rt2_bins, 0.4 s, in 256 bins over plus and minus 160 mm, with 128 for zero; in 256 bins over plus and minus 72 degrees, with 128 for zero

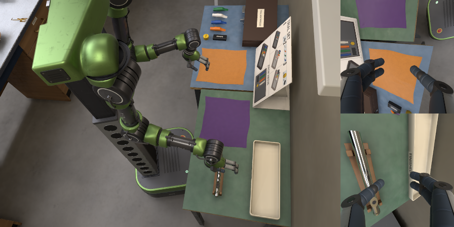R 401 -357 905, 53 -18 -83, 80 -21 55, 54, tips 0 -36 146, 12 35 147, -12 35 147. L 363 225 963, 38 -14 -91, -86 32 -40, 54, tips 0 36 146, 12 -35 146, -12 -35 146. Base. Camera 306 -734 2207, -10 49 -87, 98 -10 -17

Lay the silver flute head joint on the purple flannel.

0 104 136 119 137 147 127 147 128 128 128 128 128 128 128 128 128 128 128 128 128 128 128 145 128 128 128 128 128 128 128 128 128 128 128 128
